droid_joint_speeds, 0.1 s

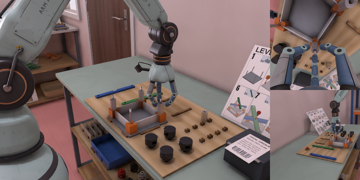R joints 16 24 109 5 39 -4, 426 -124 99, -1 1 -100, 96 -27 -1, 31, tips 0 -24 147, 20 12 146, -21 12 146. Torso joints 244. Base. Camera -223 -582 517, 67 60 -42, 66 -75 -3

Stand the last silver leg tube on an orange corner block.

[0.13, -0.04, -0.42, -0.01, 0.47, -0.10, 0.68, 0.000, 0.000, 0.000, 0.000, 0.000, 0.000, 0.000, 0.000, 0.000, 0.000, 0.000, 0.000, 0.00]
